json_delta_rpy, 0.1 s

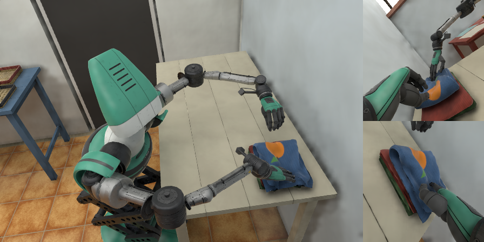R 661 33 834, -1 -9 -100, 69 72 -7, 45, tips 56 89 73, 27 144 97, 4 154 102, -18 146 97, -40 123 85. L 646 271 934, 21 -48 -85, -36 77 -52, 7, tips 15 -36 125, 21 -58 126, 4 -58 125, -12 -58 122, -27 -60 109. Base. Camera 606 -648 1751, -29 71 -65, 95 29 -11

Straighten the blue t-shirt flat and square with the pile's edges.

{"left": {"position": {"x": 0.2, "y": -0.1, "z": -2.1}, "rotation": {"roll": -0.6, "pitch": -0.4, "yaw": 0.0}, "grip": 0.29, "thumb": {"thumb_x": 0.0, "thumb_y": 5.4, "thumb_z": 0.0}, "index": {"index_x": 0.0, "index_y": -6.4, "index_z": 0.0}, "middle": {"middle_x": 0.0, "middle_y": -5.4, "middle_z": 0.0}, "ring": {"ring_x": 0.0, "ring_y": -4.4, "ring_z": 0.0}, "little": {"little_x": 0.0, "little_y": -4.4, "little_z": 0.0}}}
